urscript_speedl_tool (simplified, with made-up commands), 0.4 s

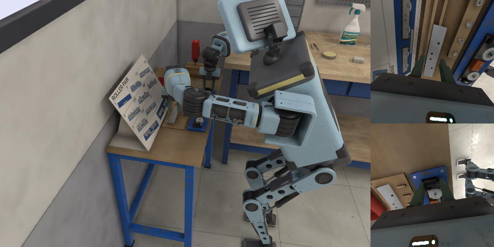R 141 918 1520, 0 100 0, 98 0 -21, 36. L -49 904 1290, 0 100 0, 98 0 -20, 37. Base. Camera 951, 1 61 79, 100 -1 0

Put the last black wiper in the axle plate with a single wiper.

right: speedl(in_tool([0.000, 0.000, 0.011, 0.00, 0.00, 0.00]), a=5)
right: rq_move(189)
left: speedl(in_tool([0.000, 0.000, 0.000, 0.00, 0.00, 0.00]), a=5)
left: rq_move(170)
set_base([0.000, 0.000, 0.000])
